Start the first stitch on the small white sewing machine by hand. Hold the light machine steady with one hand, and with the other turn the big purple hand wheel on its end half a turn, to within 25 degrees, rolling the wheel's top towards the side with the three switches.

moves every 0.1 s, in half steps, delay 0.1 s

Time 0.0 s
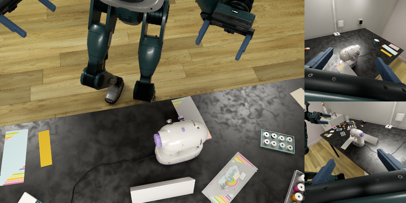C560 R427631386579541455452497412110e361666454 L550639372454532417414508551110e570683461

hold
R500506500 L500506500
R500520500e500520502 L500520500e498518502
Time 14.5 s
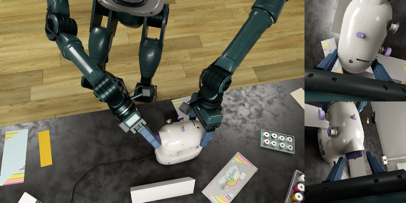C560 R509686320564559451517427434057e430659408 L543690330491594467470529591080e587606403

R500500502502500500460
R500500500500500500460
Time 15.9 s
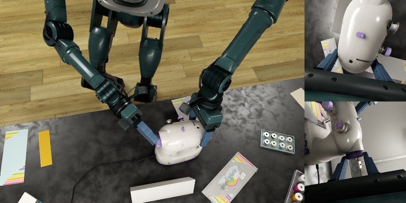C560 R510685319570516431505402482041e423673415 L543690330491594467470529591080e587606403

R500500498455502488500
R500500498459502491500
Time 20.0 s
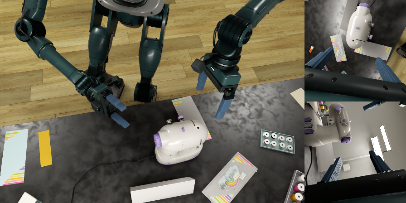C560 R486683338569477432493404526072e394679425 L546659341491594467471529591110e597608418

hold
hold
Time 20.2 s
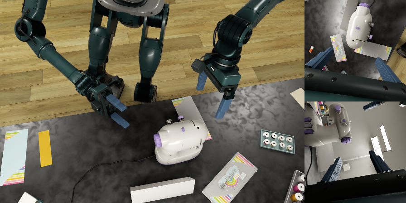C560 R486683338569477432493404526072e394679425 L546659341491594467471529591110e597608418

done
